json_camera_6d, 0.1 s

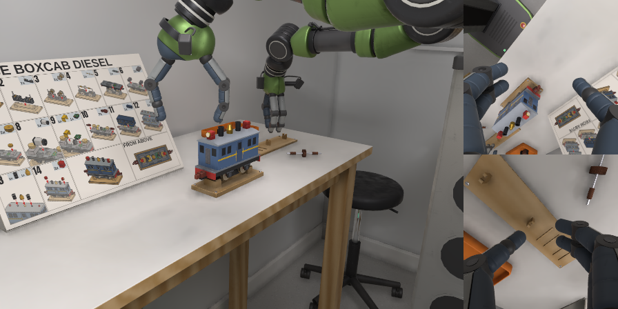R 111 -84 1154, -1 96 28, 26 28 -93, 36, tips 0 -27 146, 12 26 147, -12 26 147. L -70 -71 686, 1 95 32, -100 1 2, 79, tips 0 49 145, 12 -47 147, -12 -47 146. Base. Camera 351, 2 -95 -31
{"right": {"position": [0.111, -0.084, 1.154], "rotation": [0.967, -0.061, 0.249, 0.256, 0.276, -0.927], "gripper": 0.036, "thumb": [0.000, -0.027, 0.146], "index": [0.012, 0.026, 0.147], "middle": [-0.012, 0.026, 0.147]}, "left": {"position": [-0.070, -0.071, 0.686], "rotation": [-0.013, 0.316, -0.949, -1.000, 0.010, 0.017], "gripper": 0.079, "thumb": [0.000, 0.049, 0.145], "index": [0.012, -0.047, 0.147], "middle": [-0.012, -0.047, 0.146]}, "base": [0.000, 0.000, 0.000]}

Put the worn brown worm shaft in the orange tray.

{"right": {"position": [0.168, -0.062, 1.116], "rotation": [0.989, -0.029, 0.142, 0.145, 0.289, -0.946], "gripper": 0.036, "thumb": [0.000, -0.027, 0.146], "index": [0.012, 0.026, 0.147], "middle": [-0.012, 0.026, 0.147]}, "left": {"position": [-0.069, -0.071, 0.686], "rotation": [-0.013, 0.316, -0.949, -1.000, 0.009, 0.017], "gripper": 0.080, "thumb": [0.000, 0.049, 0.145], "index": [0.012, -0.048, 0.147], "middle": [-0.012, -0.048, 0.146]}, "base": [0.000, 0.000, 0.000]}
